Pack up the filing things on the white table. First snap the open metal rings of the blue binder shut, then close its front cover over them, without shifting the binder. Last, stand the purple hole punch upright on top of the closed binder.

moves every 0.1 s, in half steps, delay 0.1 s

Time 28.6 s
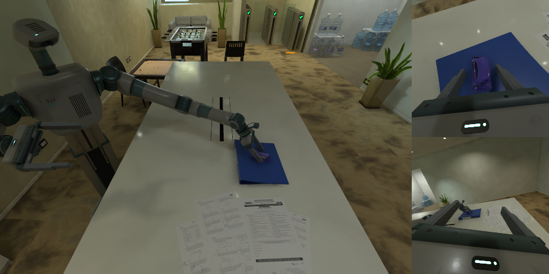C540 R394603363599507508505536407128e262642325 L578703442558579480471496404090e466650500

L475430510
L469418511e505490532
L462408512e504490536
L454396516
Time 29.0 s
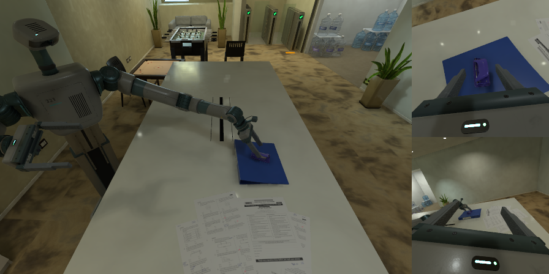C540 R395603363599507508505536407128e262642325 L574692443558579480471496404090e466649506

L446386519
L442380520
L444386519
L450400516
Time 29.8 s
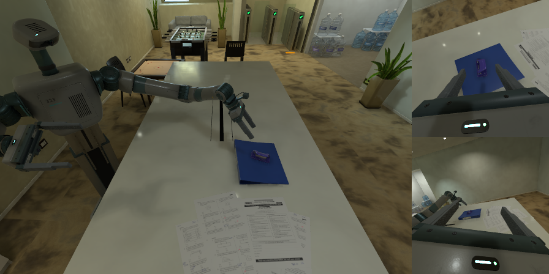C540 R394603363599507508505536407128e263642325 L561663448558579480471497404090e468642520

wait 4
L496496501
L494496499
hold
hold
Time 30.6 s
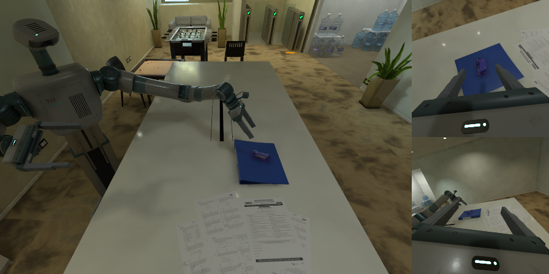C540 R394603363599507508505536407128e263642325 L561663448558579480471496404090e468642520

hold
hold
hold
hold
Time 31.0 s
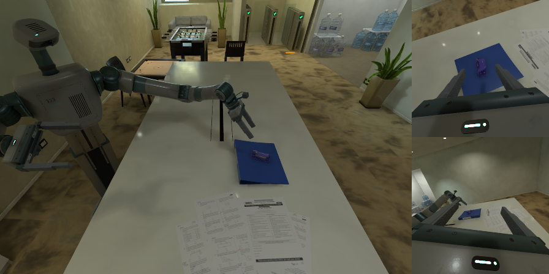C540 R394603363599507508505536407128e263642325 L560663448558579480471496404090e468642520

hold
hold
hold
hold
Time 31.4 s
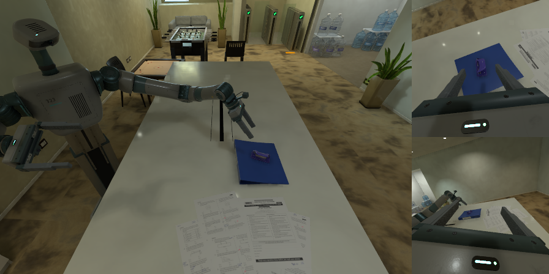C540 R394603363599507508505536407128e263642325 L560663448558579480471496404090e468642520

done
